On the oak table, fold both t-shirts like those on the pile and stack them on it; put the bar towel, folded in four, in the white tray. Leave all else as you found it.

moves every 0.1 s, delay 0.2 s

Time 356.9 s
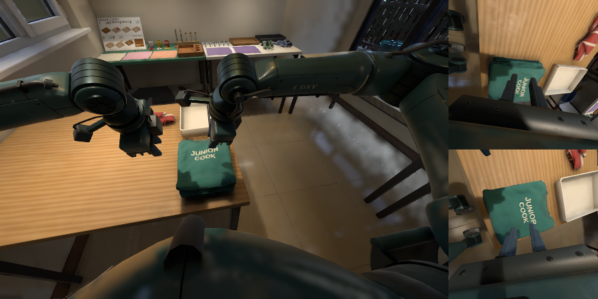C546 R491577334474592530486466593026e581526318 L454577327500594535482466592026e386531277 E490546

R499500500 B513522500
B515525500
B516528500
B518530500
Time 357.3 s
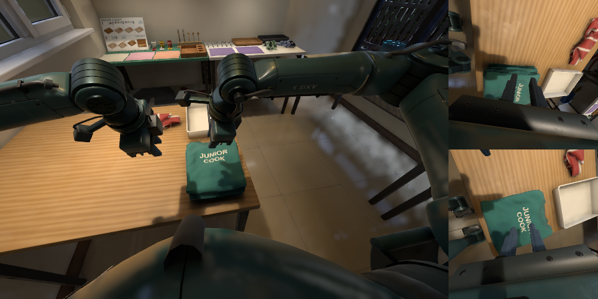C546 R491577334474592530486466593026e582526317 L454577327500594535482466592026e387531277 E490546

B520532500
B521534500
B521536500
B521537500
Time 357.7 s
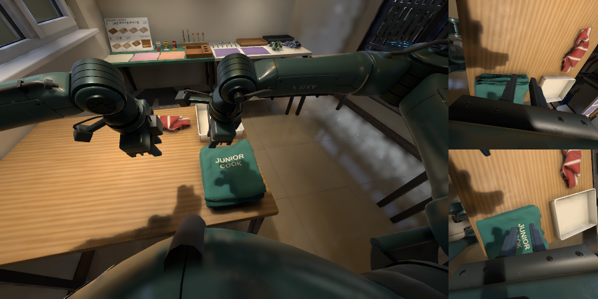C546 R491577334474592530486466593026e582526317 L454577327500594535482466592026e388531277 E490546

B522538500
B522537500
B522537500
B521536500
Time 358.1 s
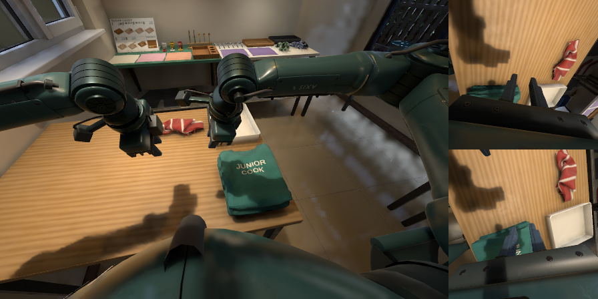C546 R491577334474592530486466593026e582526317 L454577327500594535482466592026e388531277 E490546

B521534500
B519532500
B518530500
B516527500
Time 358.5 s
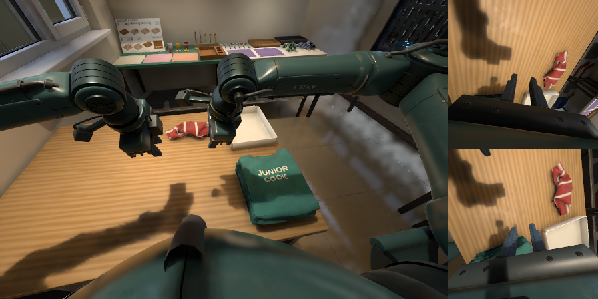C546 R491577334474592530486466593026e582526317 L454578327500594535482466592026e388531277 E490546

B514524500
B512521500
B510517500
L500500500 B508513500
